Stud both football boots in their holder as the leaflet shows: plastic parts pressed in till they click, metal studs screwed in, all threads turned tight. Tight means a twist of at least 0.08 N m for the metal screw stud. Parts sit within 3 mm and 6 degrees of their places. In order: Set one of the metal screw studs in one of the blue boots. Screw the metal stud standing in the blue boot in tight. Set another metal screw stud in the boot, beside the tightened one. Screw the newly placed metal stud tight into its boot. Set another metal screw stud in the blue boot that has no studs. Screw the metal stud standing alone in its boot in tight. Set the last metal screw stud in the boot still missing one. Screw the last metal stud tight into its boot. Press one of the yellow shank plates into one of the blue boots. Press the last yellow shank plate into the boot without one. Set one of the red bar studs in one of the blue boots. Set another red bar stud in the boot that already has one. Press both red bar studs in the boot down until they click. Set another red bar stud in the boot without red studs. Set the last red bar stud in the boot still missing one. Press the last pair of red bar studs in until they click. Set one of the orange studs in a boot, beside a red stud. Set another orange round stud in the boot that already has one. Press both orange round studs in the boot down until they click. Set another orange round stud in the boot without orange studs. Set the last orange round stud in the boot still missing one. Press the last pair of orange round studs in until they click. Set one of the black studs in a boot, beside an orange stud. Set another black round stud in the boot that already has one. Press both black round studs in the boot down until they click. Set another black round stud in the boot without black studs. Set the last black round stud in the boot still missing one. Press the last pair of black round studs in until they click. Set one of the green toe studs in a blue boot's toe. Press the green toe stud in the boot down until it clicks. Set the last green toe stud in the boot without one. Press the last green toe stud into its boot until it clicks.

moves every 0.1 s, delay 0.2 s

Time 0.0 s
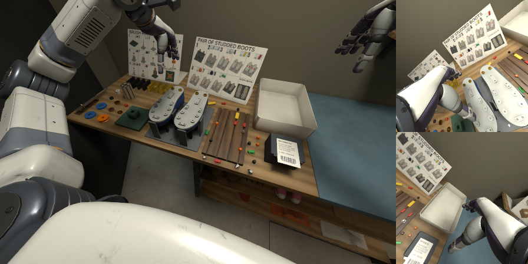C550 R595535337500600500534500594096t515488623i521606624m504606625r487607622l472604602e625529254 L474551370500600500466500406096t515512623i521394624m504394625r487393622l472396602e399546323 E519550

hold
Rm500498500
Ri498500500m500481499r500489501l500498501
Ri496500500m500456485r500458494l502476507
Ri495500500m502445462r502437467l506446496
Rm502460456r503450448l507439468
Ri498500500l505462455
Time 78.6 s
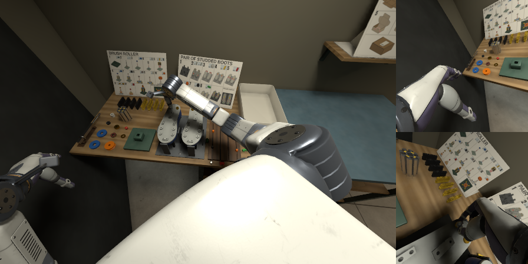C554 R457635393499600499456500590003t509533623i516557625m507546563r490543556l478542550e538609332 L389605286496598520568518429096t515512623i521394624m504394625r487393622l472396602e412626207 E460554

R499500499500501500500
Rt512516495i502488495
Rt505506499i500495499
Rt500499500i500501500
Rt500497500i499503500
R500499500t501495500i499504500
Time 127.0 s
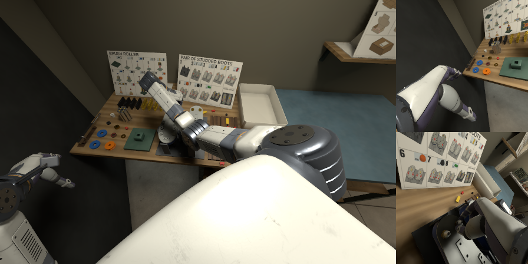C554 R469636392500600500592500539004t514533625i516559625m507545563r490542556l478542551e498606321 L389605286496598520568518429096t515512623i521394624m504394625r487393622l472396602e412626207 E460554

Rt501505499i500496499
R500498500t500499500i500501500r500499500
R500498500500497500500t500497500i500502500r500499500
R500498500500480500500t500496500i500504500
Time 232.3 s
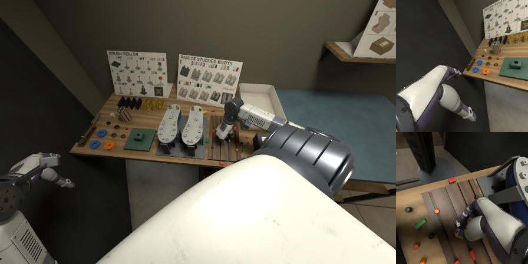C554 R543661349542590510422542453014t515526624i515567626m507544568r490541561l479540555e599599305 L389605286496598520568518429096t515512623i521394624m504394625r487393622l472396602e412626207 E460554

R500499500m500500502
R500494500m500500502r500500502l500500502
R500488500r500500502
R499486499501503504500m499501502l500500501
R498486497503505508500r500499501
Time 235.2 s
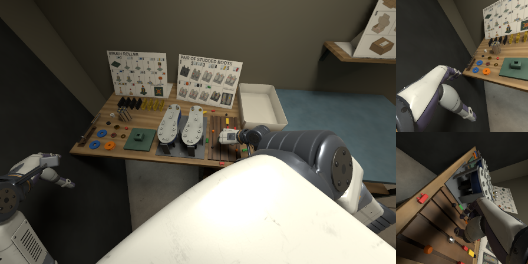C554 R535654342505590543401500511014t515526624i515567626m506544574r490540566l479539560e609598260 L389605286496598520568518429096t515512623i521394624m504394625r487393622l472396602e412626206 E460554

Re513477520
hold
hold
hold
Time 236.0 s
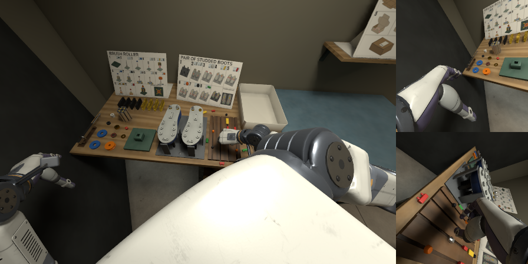C554 R535654343505589545401500511014t515526624i515567626m506544574r490540566l479539560e615588267 L389605286496598520568518429096t515512623i521394624m504394625r487393622l472396602e412626206 E460554

R511507505522503497500
R508509504521503497500
R505513503515502498500
R504518502510501498500
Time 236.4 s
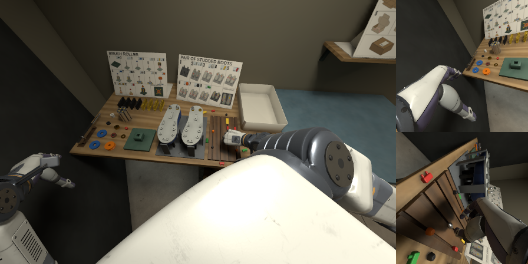C554 R542656347509576565401500514014t515526624i515567626m506544574r490540566l479539560e611592255 L389605286496598520568518429096t515512623i521394624m504394625r487393622l472396602e412626206 E460554

R503518502
R502515501
R500508500
hold
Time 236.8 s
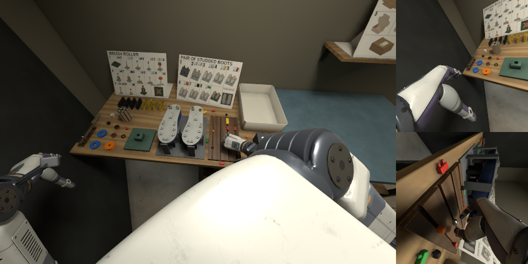C554 R544661348513564575401500516014t515526624i515567626m506544574r490540566l479539560e606598248 L389605286496598520568518429096t515512623i521394624m504394625r487393622l472396602e412626206 E460554

hold
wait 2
Rt499505500i500494500
hold
Rt500505500i501493500
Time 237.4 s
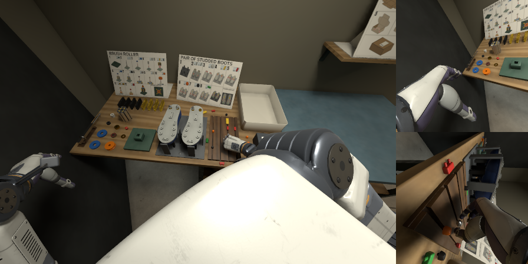C554 R544663348513564576401500516014t515526624i515567626m506544574r490540566l479539560e605599248 L389605286496598520568518429096t515512623i521394624m504394625r487393622l472396602e412626206 E460554

Rt500505500i501493500
Rt500502500i500497500
Rt501506498i501493497r500500499
Rt502512496i502488495m500500497r500500497l500500497
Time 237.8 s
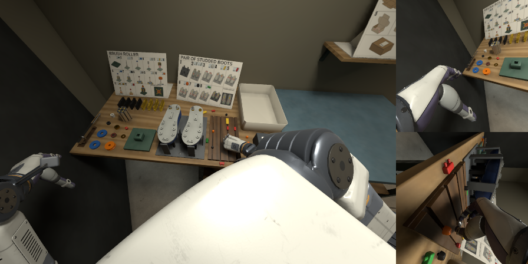C554 R544663349513564575401500516007t515531625i516561626m506544574r490540566l479539560e605599248 L389605286496598520568518429096t515512623i521394624m504394625r487393622l472396602e412626206 E460554

Rt502516494i503484493
Rt502516495i502485495r500500497
Rt502516495m501500497r500500497l501501498
Rr500500497l501501498
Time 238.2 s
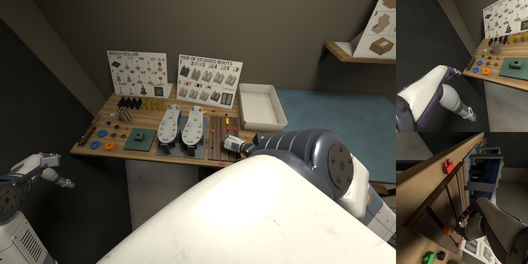C554 R544663349513564576401500516005t515532624i516559625m506544572r490540564l479540557e605599248 L389605286496598520568518429096t515512623i521394624m504394625r487393622l472396602e412626206 E460554

Rm500500497r500500497l501501498
Rm500500497r500500497l500500498
R500499500
R500495500m500500497r500501497l500500498
R500490500
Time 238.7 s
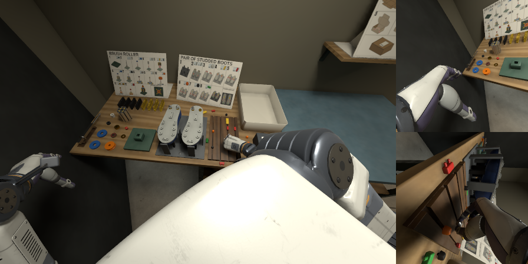C554 R544663349513564575401500516005t515532624i516558625m506544568r490540560l479541554e605599248 L389605286496598520568518429096t515512623i521394624m504394625r487393622l472396602e412626206 E460554

R499490501498500501500m500500497l500501498
R499493501495500501500
R499497501494500501500t501516495m500501498r499501499
R499498501494500501500
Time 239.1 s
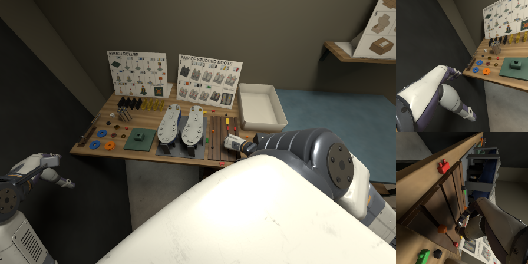C554 R544660349512565575401500516005t516532624i516558625m507544565r491541557l479541552e606598248 L389605286496598520568518429096t515512623i521394624m504394625r487393622l472396602e412626206 E460554

R499497502493500501500
R498497502493500501500
R498497502493499501500
R498498501493499501500
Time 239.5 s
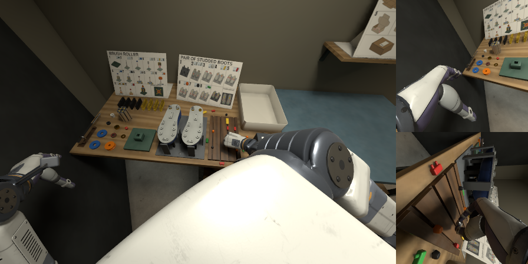C554 R544660349511571569401500516005t516532624i516558625m507545563r490542556l478541551e609595253 L389605286496598520568518429096t515512623i521394624m504394625r487393622l472396602e412626206 E460554

R498497501492500501500
R498498501492500501500e505495515
R498498502492500501500
R498498502492500501500
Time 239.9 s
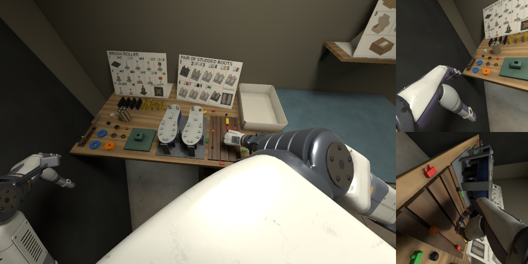C554 R543659349510578562401500515005t516532624i516558625m507545563r490542556l478541551e612592259 L389605286496598520568518429096t515512623i521394624m504394625r487393622l472396602e412626206 E460554

R498498502491500501500
R498498503491499502500
R498499503491499502500e504491520
R498498503491500501500
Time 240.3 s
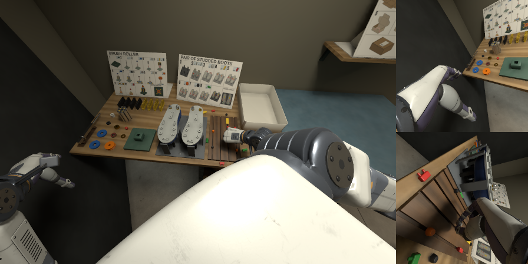C554 R542658349508585551401500515005t516532624i516558625m507545563r490542556l478541551e615588268 L389605286496598520568518429096t515512623i521394624m504394625r487393622l472396602e412626207 E460554

R497498502491500501500e500499514
R497498502490500501500e500499515
R497499502490500502500e497504512
R497498503490499501500e495507510
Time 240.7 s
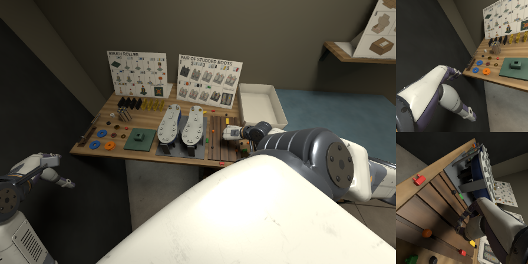C554 R541658350506591542401500515005t516532624i516558625m507545563r490542556l478541551e615587273 L389605286496598520568518429096t515512623i521394624m504394625r487393622l472396602e412626206 E460554

R497499503489499501500
R497499503489500501500
R497499503488500502500
R497499503488500502500
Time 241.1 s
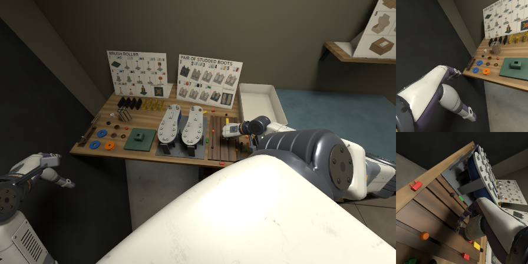C554 R540658350504596529401500514005t516532624i516558625m507545563r490542556l478541551e614588278 L389605286496598520568518429096t515512623i521394624m504394625r487393622l472396602e412626206 E460554

R496499503488499502500
R496500503488499501500
R496500503488500501500t500516495r500501499
R496500503487500502500
